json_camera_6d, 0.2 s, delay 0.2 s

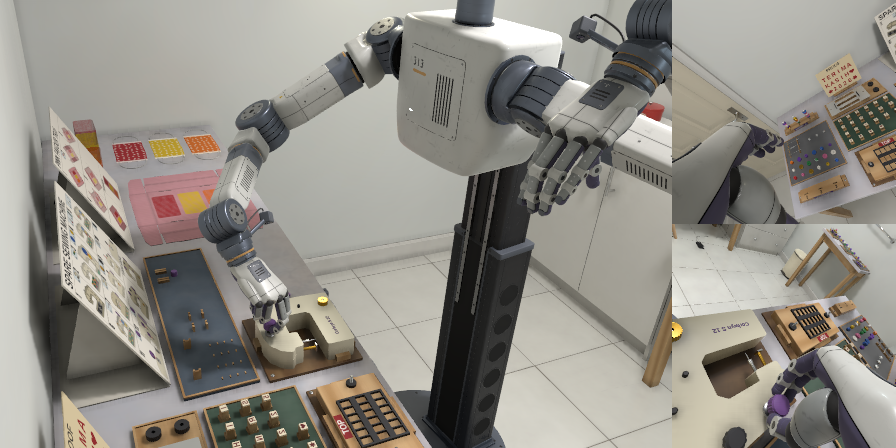R -132 193 1258, -4 87 49, 79 33 -52, 18, tips 15 30 124, 24 63 125, 6 64 126, -9 41 57, -21 40 51. L 278 -44 781, -4 88 48, 85 -22 48, 96, tips 15 12 123, 21 -106 124, 4 -106 125, -13 -107 122, -28 -104 102. Base. Camera 859, 4 -88 -48
{"right": {"position": [-0.132, 0.193, 1.258], "rotation": [0.614, -0.363, 0.701, 0.788, 0.330, -0.519], "gripper": 0.018, "thumb": [0.015, 0.030, 0.124], "index": [0.024, 0.063, 0.125], "middle": [0.006, 0.064, 0.126], "ring": [-0.009, 0.041, 0.057], "little": [-0.021, 0.040, 0.051]}, "left": {"position": [0.278, -0.044, 0.781], "rotation": [-0.527, -0.425, 0.736, 0.849, -0.221, 0.480], "gripper": 0.096, "thumb": [0.015, 0.012, 0.123], "index": [0.021, -0.106, 0.124], "middle": [0.004, -0.106, 0.125], "ring": [-0.013, -0.107, 0.122], "little": [-0.028, -0.104, 0.102]}, "base": [0.000, 0.000, 0.000]}

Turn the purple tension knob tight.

{"right": {"position": [-0.132, 0.193, 1.259], "rotation": [0.982, -0.052, 0.182, 0.184, 0.480, -0.858], "gripper": 0.003, "thumb": [0.016, 0.043, 0.120], "index": [0.023, 0.057, 0.123], "middle": [0.006, 0.055, 0.123], "ring": [-0.010, 0.042, 0.057], "little": [-0.021, 0.041, 0.051]}, "left": {"position": [0.277, -0.043, 0.781], "rotation": [-0.527, -0.425, 0.736, 0.849, -0.222, 0.480], "gripper": 0.096, "thumb": [0.015, 0.012, 0.123], "index": [0.021, -0.106, 0.124], "middle": [0.004, -0.106, 0.125], "ring": [-0.013, -0.107, 0.122], "little": [-0.028, -0.104, 0.102]}, "base": [0.000, 0.000, 0.000]}
